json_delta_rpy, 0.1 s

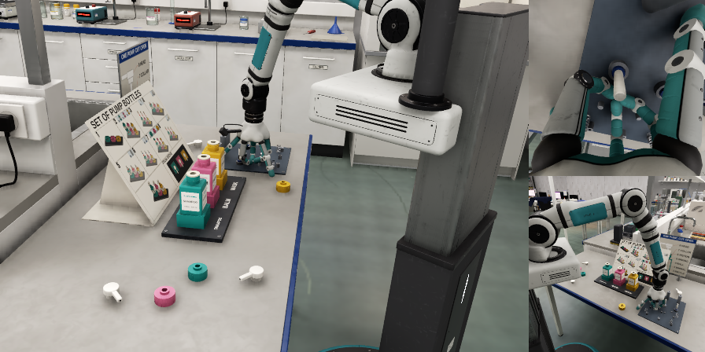R 589 -127 -1, 1 -1 -100, 4 -100 1, 6, tips 0 -11 132, 108 -35 134, 7 8 132, -7 9 132, -103 -33 138. Base. Camera -357 1007 633, 56 -71 -42, -77 -63 4

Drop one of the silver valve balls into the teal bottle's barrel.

{"arm": {"grip": 0.00, "thumb": {"thumb_x": 0.0, "thumb_y": 6.1, "thumb_z": -5.5}, "middle": {"middle_x": -3.5, "middle_y": -5.0, "middle_z": -5.0}, "ring": {"ring_x": 3.5, "ring_y": -5.0, "ring_z": -5.0}, "little": {"little_x": -2.7, "little_y": -1.6, "little_z": -2.2}}}
